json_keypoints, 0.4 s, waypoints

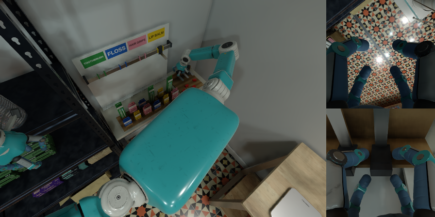R 437 -577 69, 31 -6 -95, 81 54 23, 48, tips 0 -31 123, 31 0 123, 0 31 123, -31 0 123. L 294 360 516, 1 0 -100, 0 -100 0, 48, tips 0 31 123, 30 0 124, 0 -30 124, -30 0 124. Base. Camera -63 188 976, 33 -39 -86, -75 -67 1
{"right": {"points": [399.8, -568.9, 182.7, 409.2, -594.9, 61.1, 464.1, -558.2, 76.4], "thumb": [0.0, -30.6, 123.3], "index": [30.6, 0.0, 123.4], "middle": [0.0, 30.6, 123.1], "ring": [-30.7, 0.0, 123.0]}, "left": {"points": [292.7, 359.3, 636.2, 293.6, 325.7, 516.1, 293.5, 393.5, 516.3], "thumb": [0.0, 30.8, 123.2], "index": [30.4, 0.0, 123.5], "middle": [0.0, -30.3, 123.5], "ring": [-30.4, 0.0, 123.5]}, "base": [0.0, 0.0, 0.000]}

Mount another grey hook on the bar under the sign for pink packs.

{"right": {"points": [401.2, -568.7, 184.2, 423.8, -584.7, 66.3, 449.6, -567.6, 73.2], "thumb": [0.0, -16.3, 123.3], "index": [16.3, 0.0, 123.5], "middle": [0.0, 16.9, 123.1], "ring": [-17.0, 0.0, 123.1]}, "left": {"points": [294.7, 359.3, 636.4, 294.7, 325.0, 516.4, 294.7, 393.6, 516.4], "thumb": [0.0, 31.1, 123.3], "index": [31.0, 0.0, 123.6], "middle": [0.0, -31.0, 123.6], "ring": [-31.0, 0.0, 123.6]}, "base": [-0.4, 0.0, 0.000]}
